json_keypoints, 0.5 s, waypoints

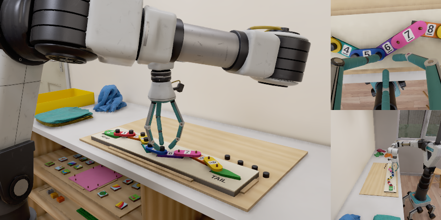R 427 -176 69, 1 0 -100, -79 -62 0, 32, tips 0 -22 199, 19 11 200, -20 11 200. Base. Camera -327 -532 409, 88 40 -26, 41 -91 -2
{"arm": {"points": [426.7, -175.8, 189.3, 447.8, -160.0, 69.4, 407.1, -192.1, 69.2], "thumb": [0.0, -22.2, 199.5], "index": [19.5, 11.2, 199.7], "middle": [-19.5, 11.0, 199.7]}, "base": [0.0, 0.0, 0.000]}

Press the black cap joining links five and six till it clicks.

{"arm": {"points": [424.5, -176.8, 172.5, 445.5, -161.0, 52.6, 404.5, -193.4, 52.5], "thumb": [0.0, -21.9, 199.4], "index": [20.3, 11.5, 199.6], "middle": [-20.3, 11.3, 199.7]}}
